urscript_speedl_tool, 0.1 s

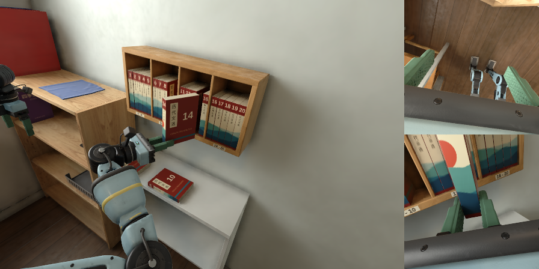R -74 379 558, 81 -1 59, 59 0 -81, 24. L -679 463 670, 0 100 0, 93 0 -36, 110. Base. Camera 685, 6 52 85, 99 -12 0

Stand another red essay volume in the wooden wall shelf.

speedl(in_tool([0.009, -0.034, 0.091, -0.01, 0.11, 0.02]), a=5) # right
rq_move(255) # right
speedl(in_tool([0.000, 0.000, 0.000, 0.00, 0.00, 0.00]), a=5) # left
rq_move(0) # left
set_base([0.000, 0.000, 0.00])
